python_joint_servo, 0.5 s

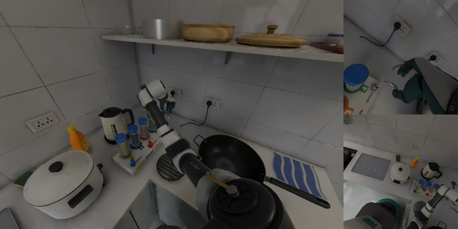R joints 49 23 79 -17 -107 53, 537 -497 1040, 0 0 -100, 25 -97 0, 41, tips 15 18 124, 24 74 126, 7 74 125, -9 41 60, -21 39 55. Torso joints 348. Base. Head -45 34. Camera 73 -68 1466, 57 -59 -58, -71 -71 2
arm.servo_j([0.847, 0.410, 1.376, -0.291, -1.871, 0.922])
arm.gripper.move(0.041)
arm.move_thumb(0.015, 0.018, 0.124)
arm.move_index(0.024, 0.074, 0.126)
arm.move_middle(0.007, 0.074, 0.125)
arm.move_ring(-0.009, 0.041, 0.060)
arm.move_little(-0.021, 0.039, 0.055)
torso.move(0.348)
base.move(0.000, 0.000, 0.000)
head.move(-0.787, 0.591)

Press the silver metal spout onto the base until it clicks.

arm.servo_j([0.960, 0.408, 1.356, -0.325, -1.939, 0.851])
arm.gripper.move(0.070)
arm.move_thumb(0.015, 0.005, 0.124)
arm.move_index(0.023, 0.090, 0.125)
arm.move_middle(0.007, 0.090, 0.125)
arm.move_ring(-0.010, 0.041, 0.066)
arm.move_little(-0.021, 0.039, 0.059)
head.move(-0.786, 0.592)
